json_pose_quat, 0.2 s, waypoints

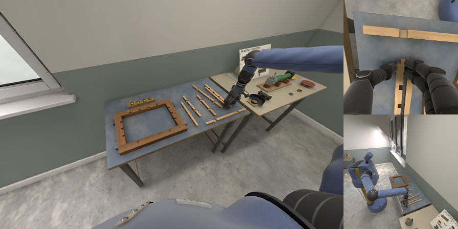R 766 -531 23, 0 3 -100, -34 94 3, 13, tips 0 -19 176, 15 17 178, -15 16 178. Base. Head -5 47. Camera 135 -15 644, 67 -5 -74, -8 -100 -1
{"arm": {"position": [0.766, -0.531, 0.023], "rotation": [0.004, -0.172, 0.985, 0.014], "gripper": 0.013, "thumb": [0.000, -0.019, 0.176], "index": [0.015, 0.017, 0.178], "middle": [-0.015, 0.016, 0.178]}, "base": [0.000, 0.000, 0.000], "head": [-0.085, 0.824]}

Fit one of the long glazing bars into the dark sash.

{"arm": {"position": [0.765, -0.529, 0.050], "rotation": [0.004, -0.171, 0.985, 0.015], "gripper": 0.000, "thumb": [0.000, 0.008, 0.161], "index": [0.015, -0.005, 0.168], "middle": [-0.015, -0.007, 0.168]}}
